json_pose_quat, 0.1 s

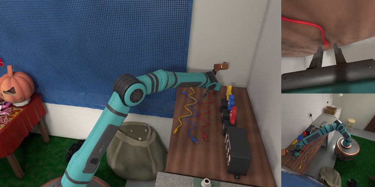R 1030 421 28, 52 50 -70, -70 72 0, 29. Base. Camera 287 -709 873, 18 81 -56, 97 -23 -3
{"arm": {"position": [1.030, 0.421, 0.028], "rotation": [0.360, -0.347, 0.854, 0.145], "gripper": 0.029}, "base": [0.000, 0.000, 0.000]}

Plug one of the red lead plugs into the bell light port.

{"arm": {"position": [1.031, 0.420, 0.019], "rotation": [0.361, -0.347, 0.854, 0.144]}}
